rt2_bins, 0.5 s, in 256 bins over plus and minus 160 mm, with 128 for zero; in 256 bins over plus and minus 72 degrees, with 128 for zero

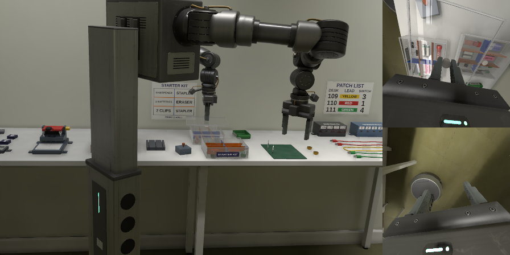R 441 -391 1033, 0 0 -100, 12 -99 0, 81. L 522 186 962, 0 0 -100, 63 78 0, 20. Base. Camera -789 -1199 1431, 63 73 -27, 76 -65 4

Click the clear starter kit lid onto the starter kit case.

0 128 128 128 128 128 128 67 144 50 88 128 128 137 255 128 128 128
